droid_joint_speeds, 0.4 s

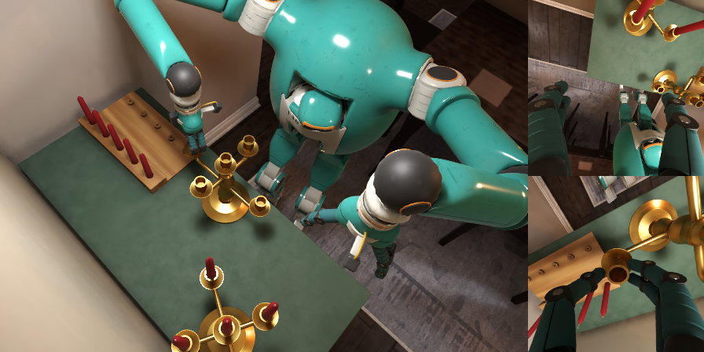R joints 109 84 -96 133 -83 72 -168, 353 -240 201, 0 0 -100, 54 84 0, 30, tips 0 -24 145, 12 23 146, -12 23 147. L joints 114 63 -61 84 -73 114 -37, 489 208 442, 0 0 -100, 0 -100 0, 126, tips 0 75 145, 12 -74 147, -12 -74 147. Torso joints 458. Base. Camera 746 138 1014, -44 -17 -88, -52 85 10

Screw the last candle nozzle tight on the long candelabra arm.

[-0.01, 0.00, -0.01, 0.00, -0.01, -0.01, 0.00, 0.76, 0.000, 0.000, 0.000, 0.000, 0.000, 0.000, 0.000, 0.000, 0.000, 0.00, 0.00, 0.00, 0.00, 0.00, 0.00, 0.00, 0.00, 0.000, 0.000, 0.000, 0.000, 0.000, 0.000, 0.000, 0.000, 0.000, 0.000, 0.000, 0.000, 0.000]
